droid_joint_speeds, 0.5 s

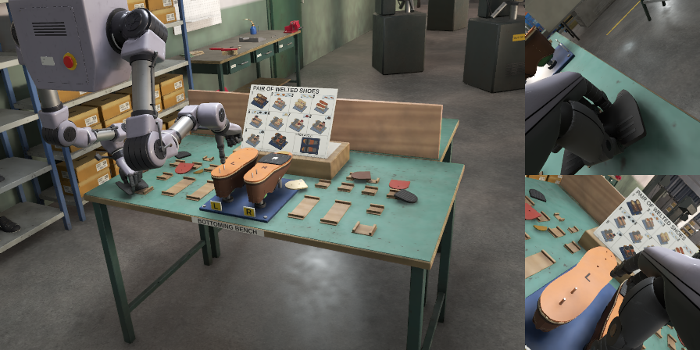R joints -38 15 135 10 -51 0, 307 -288 220, 16 0 -99, 97 18 15, 71, tips 16 -12 123, 26 105 125, 5 44 74, -11 40 66, -27 38 59. L joints -1 3 78 39 -90 -110, 305 196 2, -1 -1 -100, 27 96 -2, 8, tips 15 -32 124, 22 -63 125, 5 -45 63, -12 -42 56, -28 -40 51. Torso joints 662. Base. Camera -1088 -1157 837, 81 43 -40, 44 -89 -7

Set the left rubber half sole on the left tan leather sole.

[0.01, -0.01, 0.00, 0.00, 0.00, -0.01, 0.26, 0.000, 0.000, 0.000, 0.000, 0.000, 0.000, 0.000, 0.000, 0.000, 0.000, 0.000, 0.000, 0.000, 0.000, 0.000, -0.03, 0.01, 0.15, 0.01, -0.09, 0.07, 1.00, -0.006, 0.014, 0.007, 0.000, -0.010, 0.008, 0.000, 0.000, 0.000, 0.000, 0.000, 0.000, 0.000, 0.000, 0.000, 0.001, 0.000, 0.000, 0.000]
